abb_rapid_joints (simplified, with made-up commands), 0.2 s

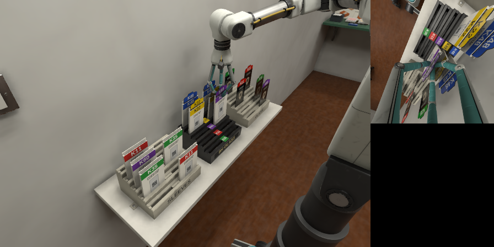R joints 86 59 -103 119 78 -82 61, 491 -290 221, -2 -9 -100, 100 1 -2, 2, tips 0 -11 199, 4 3 199, -5 3 198. Torso joints 473. Base. Camera 65 448 698, 51 -61 -60, -76 -65 0
MoveAbsJ [86.3,59.2,-103.4,119.4,78.3,-81.6,61.0], v10, fine, tool0;
g_MoveTo 2.2;
Set_thumb [0.0,-11.4,198.6];
Set_index [3.7,3.5,198.7];
Set_middle [-4.9,3.5,198.1];
Set_torso [472.5];
Set_base [0.0,0.0,0.0];

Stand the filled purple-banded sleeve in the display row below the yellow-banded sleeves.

MoveAbsJ [85.6,59.7,-103.4,119.0,77.9,-80.3,60.3], v30, fine, tool0;
g_MoveTo 4.0;
Set_thumb [0.0,2.4,193.7];
Set_index [-9.5,-6.6,192.5];
Set_middle [9.3,-5.9,191.7];
Set_base [0.0,0.1,0.0];
